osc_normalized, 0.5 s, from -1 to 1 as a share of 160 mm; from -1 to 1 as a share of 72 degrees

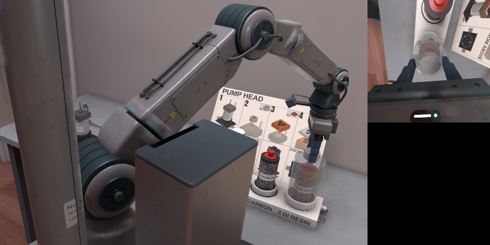R -102 -605 1019, 0 0 -100, 44 -90 0, 56. Base. Camera -351 276 1497, 58 -69 -44, -75 -66 6

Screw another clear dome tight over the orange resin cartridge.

[0.000, -0.004, -0.009, 0.002, 0.002, 0.580, -0.03, 0.000, 0.000, 0.000]
